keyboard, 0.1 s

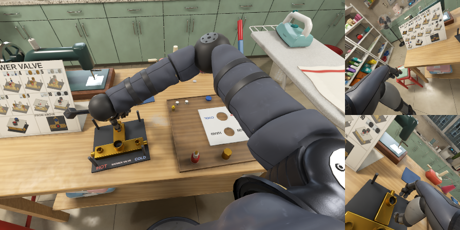R -212 506 387, 0 100 0, -15 0 99, 46, tips 15 15 124, 23 75 125, 6 77 125, -10 40 66, -21 39 60. L -524 281 -102, 0 100 0, 65 0 -76, 96, tips 15 12 123, 21 -106 124, 4 -106 125, -13 -107 122, -28 -104 102. Base. Head -30 50. Camera 594, 0 77 64, 100 0 0

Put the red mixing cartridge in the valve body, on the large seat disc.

R> d3 r1 s1 q4 x5 little 0 -1 0
